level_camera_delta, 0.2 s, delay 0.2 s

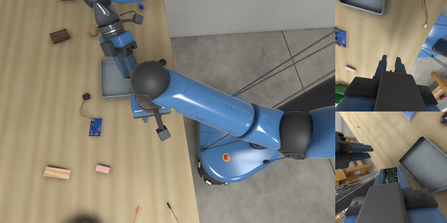R -77 552 305, 32 77 -56, -72 58 38, 34. L -11 571 176, 0 100 -1, 99 0 17, 26. Camera 650, 6 95 32, 100 -7 0

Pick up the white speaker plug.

R489504510491521495490 L526514550500498500500
